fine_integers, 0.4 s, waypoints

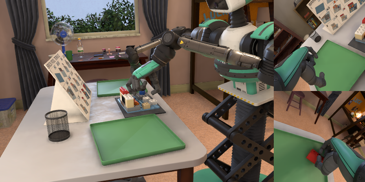R 390 -588 19, -1 0 -100, -51 -86 0, 0, tips 18 37 105, 19 58 108, 6 43 69, -10 40 61, -21 40 55. L 563 126 160, 0 0 -100, -94 34 0, 33, tips 15 -13 109, 15 -80 111, 6 -43 74, -10 -40 66, -21 -39 59. Base. Camera 830 967 459, -26 -92 -30, -96 29 -4
38951,-58765,1933,-30312,8222,180,0,1838,3657,10509,1850,5757,10806,611,4333,6907,-971,4025,6141,-2075,3990,5535,56298,12617,16029,-18060,25686,68,3350,1525,-1326,10911,1539,-8015,11052,635,-4335,7435,-996,-4042,6611,-2121,-3907,5949,0,0,0

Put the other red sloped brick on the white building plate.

38932,-58678,2299,-30347,8087,182,0,1851,4152,10293,1997,4979,10372,613,4334,6475,-967,4113,5753,-2101,4058,5260,56321,12585,16020,-18061,25687,76,3389,1518,-1305,10914,1536,-8010,11056,635,-4313,7426,-1014,-4066,6519,-2133,-3951,5914,4,1,-1
